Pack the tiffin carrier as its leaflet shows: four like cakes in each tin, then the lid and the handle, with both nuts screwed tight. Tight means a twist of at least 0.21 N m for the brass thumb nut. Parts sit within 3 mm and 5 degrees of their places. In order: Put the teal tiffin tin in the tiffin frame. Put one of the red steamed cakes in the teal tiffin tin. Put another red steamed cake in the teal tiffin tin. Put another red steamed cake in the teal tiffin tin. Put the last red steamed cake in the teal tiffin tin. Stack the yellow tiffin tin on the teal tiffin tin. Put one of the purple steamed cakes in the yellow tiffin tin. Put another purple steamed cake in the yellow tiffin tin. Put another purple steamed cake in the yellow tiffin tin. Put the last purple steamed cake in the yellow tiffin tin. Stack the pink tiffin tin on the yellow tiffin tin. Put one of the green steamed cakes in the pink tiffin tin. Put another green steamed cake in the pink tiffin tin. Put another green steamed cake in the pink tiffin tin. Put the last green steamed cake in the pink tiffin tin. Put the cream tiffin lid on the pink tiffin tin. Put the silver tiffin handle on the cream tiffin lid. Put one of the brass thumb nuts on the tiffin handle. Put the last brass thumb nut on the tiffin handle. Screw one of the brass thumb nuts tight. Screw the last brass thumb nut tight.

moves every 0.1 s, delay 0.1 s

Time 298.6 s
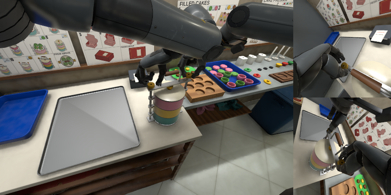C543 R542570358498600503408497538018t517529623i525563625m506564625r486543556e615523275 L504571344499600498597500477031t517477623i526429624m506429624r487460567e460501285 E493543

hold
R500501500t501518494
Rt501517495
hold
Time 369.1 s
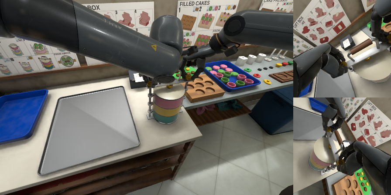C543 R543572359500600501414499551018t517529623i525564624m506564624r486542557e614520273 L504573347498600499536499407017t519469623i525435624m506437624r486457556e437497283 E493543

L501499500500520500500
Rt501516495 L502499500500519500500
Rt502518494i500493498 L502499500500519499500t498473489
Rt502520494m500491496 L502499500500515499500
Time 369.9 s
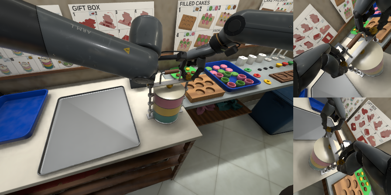C543 R543572359500600501414499551018t517529623i525564624m506564624r486543557e614520273 L503573347499600499499499400017t520469623i525434624m506438624r486457556e425500281 E493543

Rt501517495i500494498m500492497 L503499500500505500500
L503499500500511500500
Rt501516495m500493497 L503499499500511499500
Ri500495498
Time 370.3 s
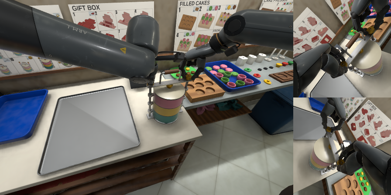C543 R543572359500600501414499551018t517529623i525564624m506564624r486543557e614520273 L503573347498600499491499400017t519469623i525434624m506437624r486457556e424500281 E493543

hold
Rt501517495i500495499
Rt502518494i500494498m500492497 Lt497475490m500511495
Rt501509498i500497499m500496499 Lt497488496i500508498m500505498
Rt500499500i500500499m500501500 Lt500501500i500499500m500501500
Ri500501500 Lm500499500
Rt500499500i500502500m500502500 Lt500501500i500499500m500498500
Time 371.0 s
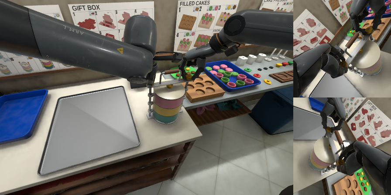C543 R543572359500600501414499551020t517528624i525564624m506565625r486543557e614520273 L503573347499600500489499401019t519470623i525433625m506437624r486457556e423501281 E493543

Rt500499500i500503501m500502500 Lt499501500i500498500m500497500
Rt500498500i500503501m500503500 Lt499502500i500497500m500497500
Ri500501500 Lt500503500i500498500m500498499
Rm500502500r500499502 Lt500502500
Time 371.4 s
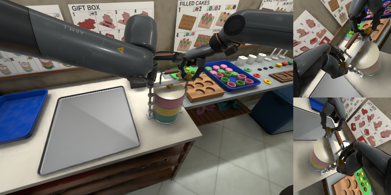C543 R543571359499600501414499551025t516525624i525567624m506567624r486543557e614520273 L504573347499600500487499401024t519472623i526431625m506433625r486457556e422501281 E493543

Ri500501500m500502500r500499505 Li500501500m500499499
Ri500502501r500499505
Ri500502501r500499506 L499500501m500501500
Rr500499505 L499500502t499501500m500499501r500501504
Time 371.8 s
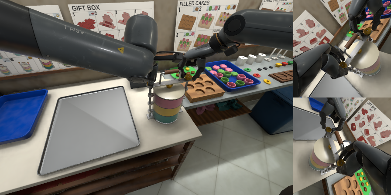C543 R543571359499600501414499551029t516524624i526569625m506570625r487541562e614520273 L504573347499600499487499401027t519474623i526431625m506431623r486457556e422501281 E493543

R500500500500503500500i500501500r500499504 L499500502500501500500t498502500i500499500r500501505
R500500500500508500500 Lr500501505
R500499500500509500500e501497495 L500499500500502500500r500501505
R500499499500506500500 L500499500r500501505
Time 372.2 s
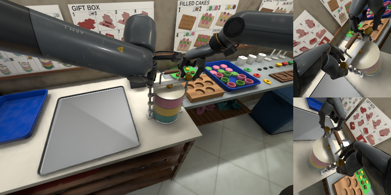C543 R543571359499600501417499556029t516524624i526570625m506570625r487540566e614520272 L504573348499600499487499401029t518476623i526430625m506431624r487458561e422501281 E493543

R500499500500503500500 L500500500500501500500r500501504
R500501500
hold
hold
